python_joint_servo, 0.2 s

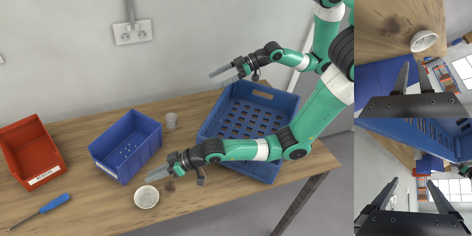R joints -23 -26 141 0 -51 9, 317 -64 198, 83 35 -44, -33 94 13, 80. L joints 18 4 92 5 -42 -28, 471 333 72, 79 19 -59, 0 95 30, 22. Torso joints 328. Base. Camera 279 761 825, 16 -68 -72, -98 -22 0
right.servo_j([-0.407, -0.448, 2.453, -0.008, -0.888, 0.151])
right.gripper.move(0.080)
left.servo_j([0.308, 0.073, 1.598, 0.094, -0.730, -0.496])
left.gripper.move(0.022)
torso.move(0.328)
base.move(0.000, 0.000, 0.000)

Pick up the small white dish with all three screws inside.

right.servo_j([-0.407, -0.448, 2.452, -0.008, -0.887, 0.151])
left.servo_j([0.325, 0.083, 1.485, 0.129, -0.629, -0.540])
